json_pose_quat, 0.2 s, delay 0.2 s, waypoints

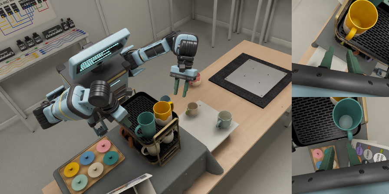R 532 -121 559, 0 26 -97, 100 2 1, 31. L 564 168 522, 16 -48 -86, -95 -32 0, 32. Base. Camera 1087 -344 1237, -61 38 -69, 65 74 -16
{"right": {"position": [0.532, -0.121, 0.559], "rotation": [0.089, -0.693, -0.709, -0.094], "gripper": 0.031}, "left": {"position": [0.564, 0.168, 0.522], "rotation": [0.154, 0.785, -0.561, 0.214], "gripper": 0.032}, "base": [0.000, 0.000, 0.000]}

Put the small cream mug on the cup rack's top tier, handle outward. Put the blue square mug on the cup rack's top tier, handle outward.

{"right": {"position": [0.479, -0.059, 0.546], "rotation": [0.087, -0.695, -0.708, -0.088]}, "left": {"position": [0.566, 0.171, 0.523], "rotation": [0.094, 0.902, -0.342, 0.246]}}
